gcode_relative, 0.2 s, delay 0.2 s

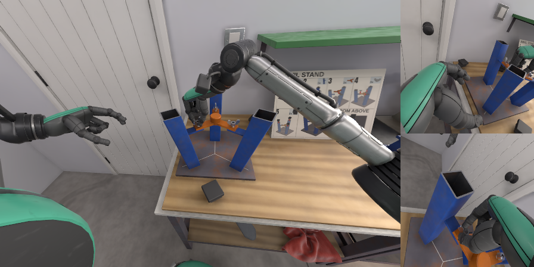R 475 182 224, 2 4 -100, 24 97 4, 3, tips 15 33 124, 16 57 126, 7 45 65, -10 42 58, -21 41 52. L 339 385 245, 26 -77 -58, -96 -25 -11, 72, tips 15 -4 124, 23 -90 125, 7 -90 126, -10 -40 66, -22 -39 59. Base. Head 21 32. Camera 153 32 474, 70 30 -65, 35 -93 -6

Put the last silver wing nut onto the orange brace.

T1 G91 G1 X-0.2 Y-0.1 Z-1.3 A0.0 B0.0 C0.0 S0.0
T1 M100 (index) -0.6 -1.0 -0.1
T1 M100 (little) 0.0 -0.2 1.3
T2 G91 G1 X0.0 Y0.0 Z0.0 A0.0 B0.0 C0.0 S71.7
